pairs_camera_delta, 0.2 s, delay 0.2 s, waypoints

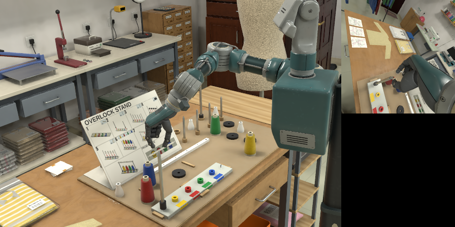R -40 102 1389, 5 91 40, -100 7 -2, 12, tips 15 27 124, 16 66 125, 6 44 74, -10 40 66, -21 39 60. Base. Camera 941, -6 -91 -40

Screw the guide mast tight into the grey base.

position x=+2 y=+27 z=+12 grip=-8 thumb thumb_x=+0 thumb_y=+7 thumb_z=-1 index index_x=+0 index_y=-8 index_z=-2 middle middle_x=+0 middle_y=+0 middle_z=-2 ring ring_x=+0 ring_y=+0 ring_z=-2 little little_x=+0 little_y=+0 little_z=-2 | base forward=+0 left=+0 turn_left=+0.0
